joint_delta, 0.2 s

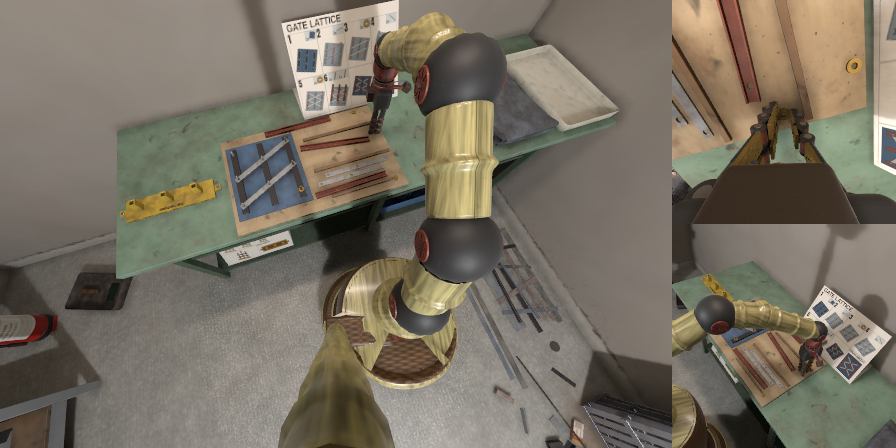R joints 0 21 31 70 -1 57 -90, 693 0 32, 1 -1 -100, 100 2 1, 18. Torso joints 29. Base. Camera 33 188 714, 36 -2 -93, -6 -100 0

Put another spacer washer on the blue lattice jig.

R499486491502499516501495
